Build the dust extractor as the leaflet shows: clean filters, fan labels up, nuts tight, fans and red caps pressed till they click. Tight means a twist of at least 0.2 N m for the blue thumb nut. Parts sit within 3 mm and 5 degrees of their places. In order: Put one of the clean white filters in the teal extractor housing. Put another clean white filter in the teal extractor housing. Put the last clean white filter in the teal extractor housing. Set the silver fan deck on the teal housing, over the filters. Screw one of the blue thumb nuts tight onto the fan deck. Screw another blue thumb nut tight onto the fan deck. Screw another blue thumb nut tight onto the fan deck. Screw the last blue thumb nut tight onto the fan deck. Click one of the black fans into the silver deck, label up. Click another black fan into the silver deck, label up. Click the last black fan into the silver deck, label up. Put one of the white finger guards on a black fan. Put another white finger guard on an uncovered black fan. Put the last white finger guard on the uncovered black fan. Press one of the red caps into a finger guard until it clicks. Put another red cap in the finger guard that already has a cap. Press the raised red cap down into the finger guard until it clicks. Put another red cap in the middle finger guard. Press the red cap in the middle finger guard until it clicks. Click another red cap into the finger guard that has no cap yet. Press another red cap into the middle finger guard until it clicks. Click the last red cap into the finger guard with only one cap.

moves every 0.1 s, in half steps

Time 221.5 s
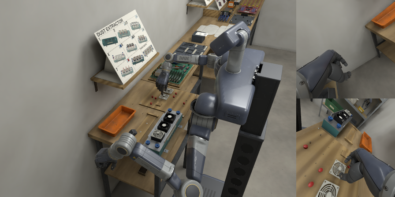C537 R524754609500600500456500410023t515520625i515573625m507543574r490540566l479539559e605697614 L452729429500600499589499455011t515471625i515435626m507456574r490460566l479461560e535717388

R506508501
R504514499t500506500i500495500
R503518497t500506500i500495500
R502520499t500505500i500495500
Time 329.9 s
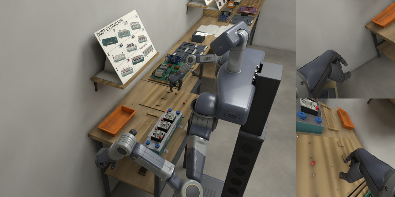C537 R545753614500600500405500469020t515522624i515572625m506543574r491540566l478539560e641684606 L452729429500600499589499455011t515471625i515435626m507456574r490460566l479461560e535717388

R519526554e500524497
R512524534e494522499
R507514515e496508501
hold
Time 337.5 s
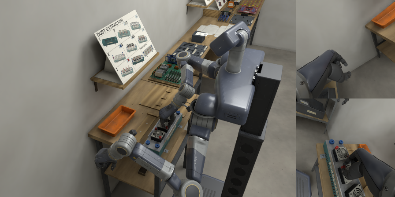C537 R522744509500600500405499468001t516535624i517558626m507545563r490543556l478542551e553687597 L452729429500600499589499455011t515471625i515435626m507456574r490460566l479461560e535717388

hold
hold
Rt501504499i500496499
Rt499500500i500501500
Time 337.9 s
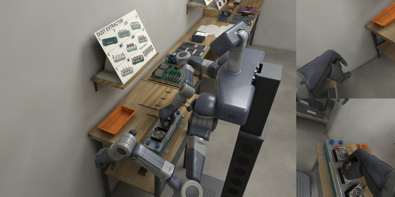C537 R522744509500600500405500468002t516535624i516558626m507545563r490543556l478542551e553687597 L452729429500600499589499455011t515471625i515435626m507456574r490460566l479461560e535717388

Rt500499500i500502500
R501498502t500497500i500503500
R500488500t500496500i500503500
R496480498t499495500i499506500m500500502r500499502l500499501
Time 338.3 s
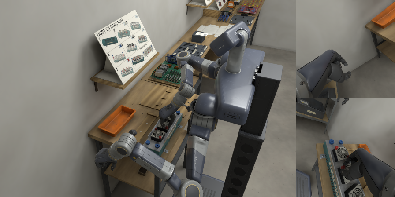C537 R522743510500600500405500468006t516532624i516561626m507545563r490543556l478542551e553686597 L452729429500600499589499455011t515471625i515435626m507456574r490460566l479461560e535717388

R485480491m500497504r500498506l501497503
R477488491i499503500m500499507r500499504l501498505
R482502494m500500504r500497504
R494512499m500500503r500499505l500500502e499502498
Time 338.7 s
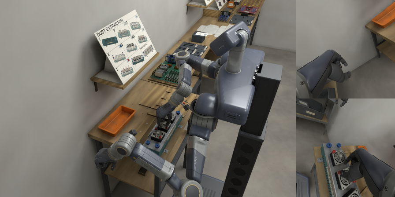C537 R518741508500600500405500468012t515528624i515566626m507543569r490541561l479539555e551685595 L452729429500600499589499455011t515471625i515435626m507456574r490460566l479461560e535717388

R503518503m499501504l500500502e501502502
R503522503
Rm500501503r500500502l500500502
R500520503m500500502r500500501l500500502
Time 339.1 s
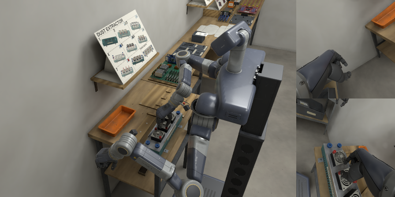C537 R518741508500600499405500468012t514528624i515566626m506544572r490540565l479539557e551684595 L453729429500600499589500455011t515471625i515435626m507456574r490460566l479461560e535717389

R500506503m500500502
R501494504t501500501l501500502
R503492503m500500501
hold
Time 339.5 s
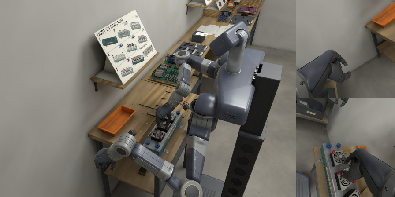C537 R517741508500600500405500468012t515528624i515566626m506544574r490540566l479539560e551684595 L452729429501600499589499454011t515471625i515435626m507456574r490460566l479461560e535717388

hold
R504498502500500500500
R503500500
R501498502t500496500i500503500
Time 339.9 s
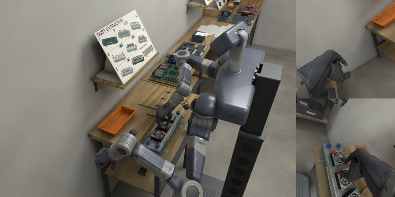C537 R518740508500600500405500468012t515528625i515566626m506544574r490540566l479539560e551684595 L452729429500600499589499455011t515471625i515435626m507456574r490460566l479461560e535717388

R505488509500496500500t500494500i500506500
R511476520500492500500
R521472537498482501500
R529474554498470501500e584466561
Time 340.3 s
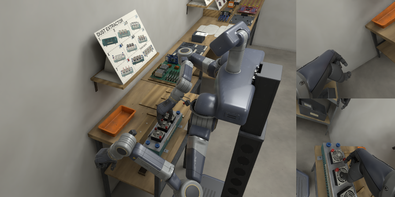C537 R519737511500600500407500463020t515523625i516571626m506544574r490540566l479539560e557681601 L452729429500600499589499455011t515471625i515435626m507456574r490460566l479461560e535717388

R534484563500464500500e602464566
R535496567500464500500e613468555
R535504567500464500500
R535508567500464500500
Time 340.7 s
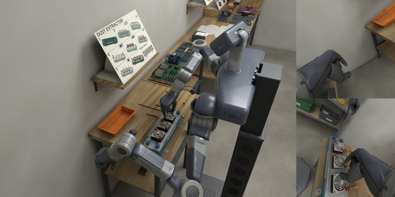C537 R527735527500600500422500438021t515522624i515572626m506544574r490540566l479539560e581673614 L452729429500600499589499454011t515471625i515435626m507456574r490460566l479461560e535717388

R535510567500464500500
R533512569500464500500
R533514569500464500500
R535514567500462500500
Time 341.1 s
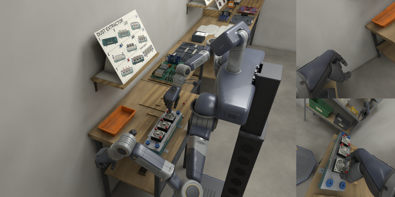C537 R533737540500600500438500422021t515522624i515572626m506544574r490540566l479539560e603675617 L452729429500600499589499455011t515471625i515435626m507456574r490460566l479461560e535717388

R534514566500462500500
R534516566502462499500e547530495
R535518564502462499500e533520493
R535518564500462500500e528520493
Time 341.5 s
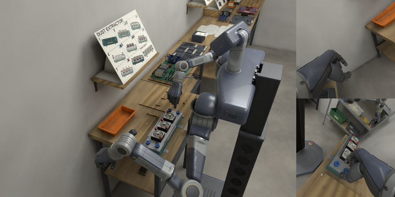C537 R541741556500600499465499406021t515522624i515572626m506544574r490540566l479539560e616682616 L452729429500600499589499455011t515471625i515435626m507456574r490460566l479461560e535717388

R534516566500462500500e522516495
R534518566502462499500e513510497
R534520566502464499500e506506498
R534520566502464499500e503498500
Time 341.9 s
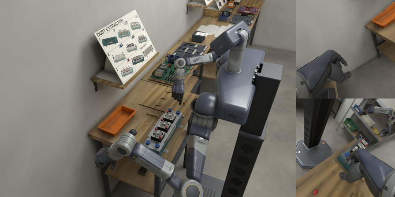C537 R548745571500600498492498400021t515522624i515572626m506544574r490540566l479539560e620685614 L452729429500600499589499455011t515471625i515435626m507456574r490460566l479461560e535717388

R534522566503462500500
R531524563503462500500
R530532558502464499500
R527536555502466499500e487502503
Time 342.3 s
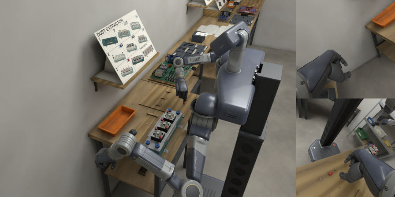C537 R555751585500600499520499402021t515522624i515572626m506544574r490540566l479539560e620687614 L452729429500600499589499455011t515471625i515435626m507456574r490460566l479461560e535717388

R521536537502476499500e488506502
R512532521502488499500e493508501
R506520508500494500500
R503506503501498502500
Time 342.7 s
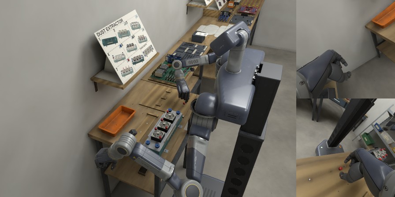C537 R558758591500600499532499405021t515522624i515572626m506544574r490540566l479539560e618688614 L452729429500600499589499455011t515471625i515435626m507456574r490460566l479461560e535717388

hold
hold
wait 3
R500498497
hold
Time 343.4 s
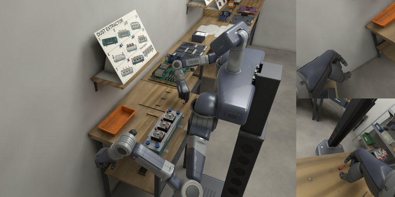C537 R558758591500600499532499405021t515522624i515572626m506544574r490540566l479539560e618688614 L452729429500600499589499455011t515471625i515435626m507456574r490460566l479461560e535717388

hold
hold
R502502499t500506500i499494500
R502506499
R502512499t500506500i500493500
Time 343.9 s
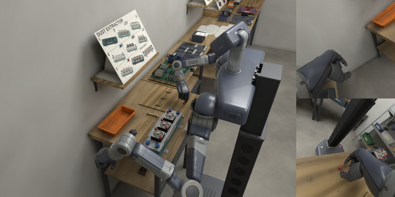C537 R557758590500600499532499405013t515527625i515567626m506544574r490540566l479539560e618688614 L452729429500600499589499455011t515471625i515435626m507456574r490460566l479461560e535717388

R502516499502500499500t500505500i501493500
R502520499t500504500i501493500
R503520500t500504500i501493500
R503514500t500505500i501493500
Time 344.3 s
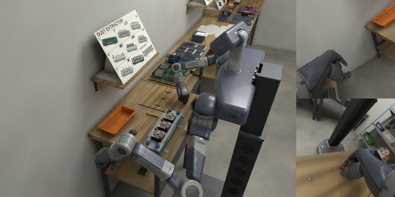C537 R558762590501600500532500405005t515531625i516560626m506544574r490540566l479539560e618691614 L452729429500600499589499455011t515471625i515435626m507456574r490460566l479461560e535717388

R502508499t500505500i501493500
R502504499t500501500i500497499
Rt500505498i500493497m500500499l500500499
Rt501509497i501490496m500500497r500500497l500500497
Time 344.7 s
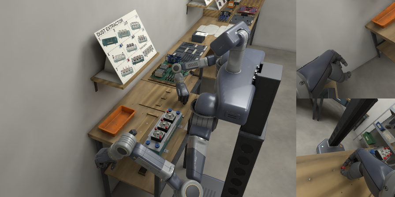C537 R558763590501600500532500405002t515533625i516557626m506544574r490540566l479539559e617691614 L452729429500600499589499455011t515471625i515435626m507456574r490460566l479461560e535717388

hold
Rt501510497i502490497m500500497r500500497l501500497
Rm500500497r500500497l501500497
Rm500500497r500500497
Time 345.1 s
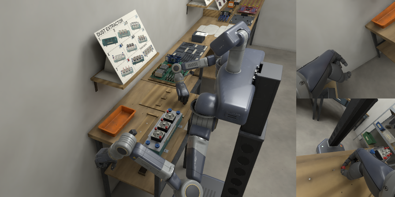C537 R558763590501600500532500405002t515533624i516556626m506544570r491540562l479539556e617691614 L452729429500600499589499455011t515471625i515435626m507456574r490460566l479461560e535717388

hold
Rm500500497r500500497l500500498
hold
R503498500
R503484500m500500497r499501498l500501498
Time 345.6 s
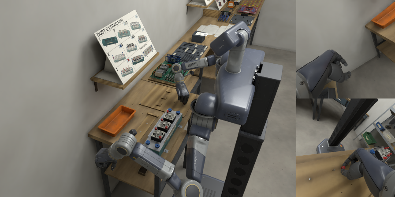C537 R558763590501600500532500405002t515534624i517557626m506544566r491539558l479539553e618691614 L452729429500600499589499455011t515471625i515435626m507456574r490460566l479461560e535717388

R501468494500502500500e503480503
R489460468500510500500e498478504
R476460439500516500500m500501498r500502499l500501499
R467460419500520500500
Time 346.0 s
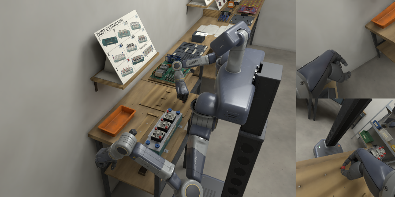C537 R555756584501600500526500403002t515534624i517557626m506544564r490541557l479541551e617688615 L452729429500600499589499455011t515471625i515435626m507456574r490460566l479461560e535717388

R462460410500522500500e478498505
R462460407498522501500e468494505
R462460404498524501500e461490506
R462460404498524501500e453490505
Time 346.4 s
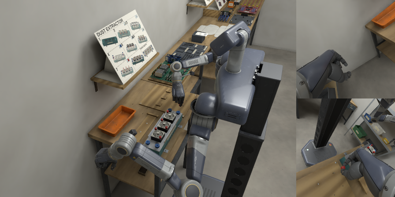C537 R546747563501600500509500400002t515534624i517557626m506545563r490542556l478541551e610687616 L452729429500600499589499455011t515471625i515435626m507456574r490460566l479461560e535717388

R461460405498524501500e443490503
R461464405500524500500e430488500
R462468404498522501500e426482499
R463478408498520501500
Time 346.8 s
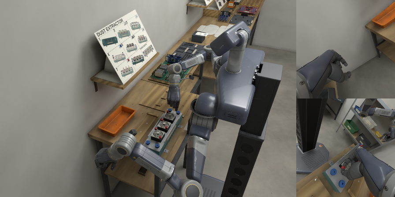C537 R538740545501600500493500400002t515534624i517557626m506545563r490542556l478541551e595683616 L452729429500600499589499455011t515471625i515435626m507456574r490460566l479461560e535717388

R467492419498520501500
R477510441500514503500
R486520465500508503500e464500491
R496514485
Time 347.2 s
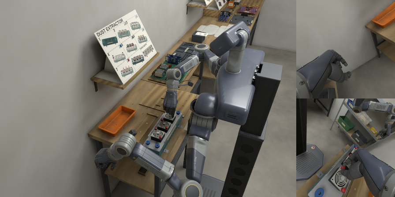C537 R532740528501600500481500402002t515534624i517557626m506545563r490542556l478541551e582682614 L452729429500600499589499455011t515471625i515435626m507456574r490460566l479461560e535717388

R499506498
hold
hold
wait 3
R504500502
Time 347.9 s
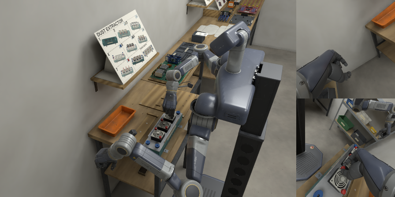C537 R531741528500600500480500402002t515534624i517557626m506545563r490542556l478541551e582682614 L452729429500600499589499455011t515471625i515435626m507456574r490460566l479461560e535717388

Rt502509498r499501500l500501500
hold
hold
hold
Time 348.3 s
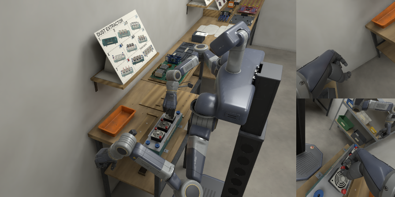C537 R531741528500600500480500402002t516533625i517556626m506545563r489543556l478542551e582682614 L452729429500600499589499455011t515471625i515435626m507456574r490460566l479461560e535717388

R502502499
R502504499499500498500
R502506499
R503506500
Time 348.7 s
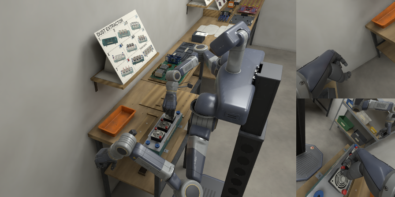C537 R531742528501600499480499402002t516533625i517556626m506545563r489543556l478542551e582683614 L452729429500600499589499455011t515471625i515435626m507456574r490460566l479461560e535717388

R503506500
R503508500
R503508500
R503506500
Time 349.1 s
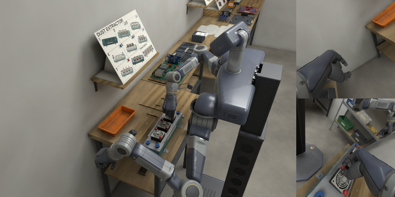C537 R531744528501600499480499402002t516533625i517556626m506545563r489543556l478542551e582684613 L452729429500600499589499455011t515471625i515435626m507456574r490460566l479461560e535717388

hold
hold
Rt501507498i501493497
Rt500502499i500497499
Rt500499500i500501500
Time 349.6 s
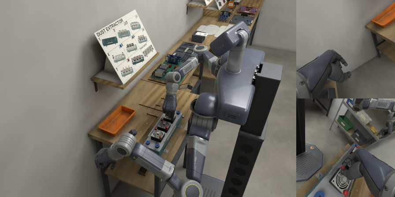C537 R531744528501600499480499402003t516533625i517557626m506545563r489543556l478542551e582684613 L452729429500600499589499455011t515471625i515435626m507456574r490460566l479461560e535717388

R503498500t500498500i500502500
R503490500501500502500t500497500i500503500
R502482496t500496500i499504500
R499482483501500502500t500494500i499508500m500499505r500499502l501498502
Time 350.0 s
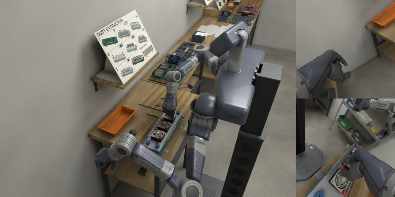C537 R531742527500600500480500402008t515530625i516560626m506545563r489543556l478542551e581683613 L452729429500600499589499455011t515471625i515435626m507456574r490460566l479461560e535717388

R498488473t500498500m500499504r500498506l500499503
R499500480m500499508r500499504l500499504
R499512493m500500504r500499503l500499503e490498498
R500516500m500501504r500500502l501498504e496502498
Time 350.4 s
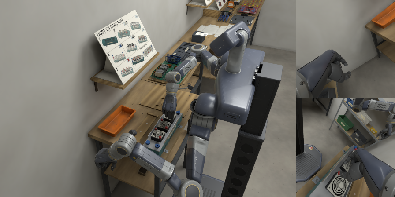C537 R530741523500600500480500402014t515526625i516566626m506544569r490541561l478541555e577681612 L452729429500600499589499455011t515471625i515435626m507456574r490460566l479461560e535717388

R503520500i500499499m500500502
R503520500t500504499m500500502r500500502l501499503
R501516502t500506500i499499500m500500502r500500502
R501502502m500500502r500500502
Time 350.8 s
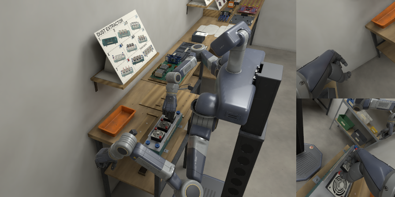C537 R531742524500600501480501402015t515524624i515566625m507544572r490541564l479539559e577681612 L452729429500600499589499455011t515471625i515435626m507456574r490460566l479461560e535717388

R501490502t500507499r500500502l500500501
R502490499t500506499
R504494499t500503499
Rt500498500
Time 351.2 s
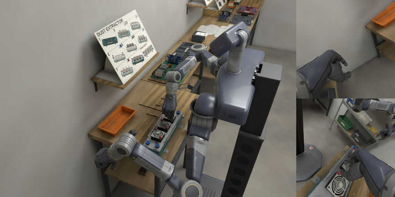C537 R530741523500600500480500402009t515531624i515566626m507544574r490540565l478539560e577681612 L452729429500600499589499455011t515471625i515435626m507456574r490460566l479461560e535717388

R503498500
R501498502t500494501i500503500
R503492510500502500500t500488501i500510500
R508484525500506500500
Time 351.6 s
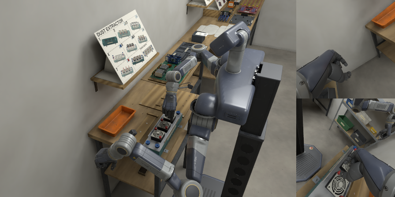C537 R531740524500600500480500402017t515525625i515569626m507544574r490541566l478539560e578681613 L452729429500600499589499455011t515471625i515435626m507456574r490460566l479461560e535717388

R514484545500512500500t500493500e557490518
R519486564500518500500e578488519
R522490580500524500500e601492518
R524492589500528500500e614494512
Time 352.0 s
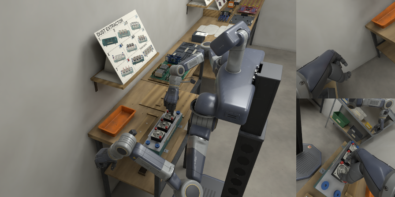C537 R534737538500600500467500406027t515518625i515576626m507544574r490541566l478539560e595679616 L452729429500600499589499454011t515471625i515435626m507456574r490460566l479461560e535717389

R524494595500528500500e613494502
R525494596502528499500
R525496596502530499500
R524498595500530500500e594502479
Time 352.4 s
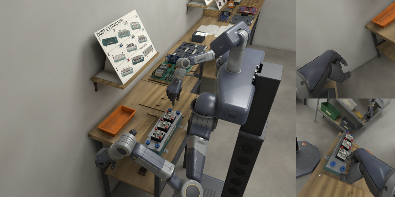C537 R539735559500600500447500416027t515518625i515576626m507544574r490541566l478539560e620679615 L452729429500600499589499455011t515471625i515435626m507456574r490460566l479461560e535717388

R525498596500528500500e581496475
R525500596502528499500
R524504595502530499500
R524506592500530500500e551506474
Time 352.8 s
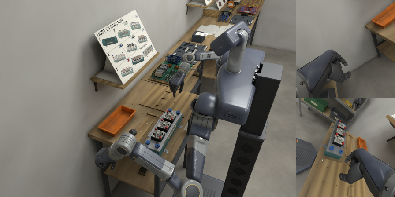C537 R544736580500600500429500430027t515518625i515576626m507544574r490541566l478539560e637680609 L452729429500600499589499455011t515471625i515435626m507456574r490460566l479461560e535717388

R522510583500526500500e539504478
R519514573502522499500e524506485
R513516554502516499500e518504490
R511514535502512499500
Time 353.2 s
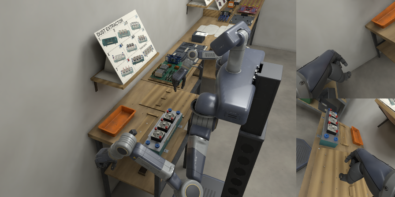C537 R548739596500600499418500443027t515518625i515576626m507544574r490541566l478539560e643681605 L452729429500600499589499455011t515471625i515435626m507456574r490460566l479461560e535717388

R506508516
R503502503501502502500
hold
hold
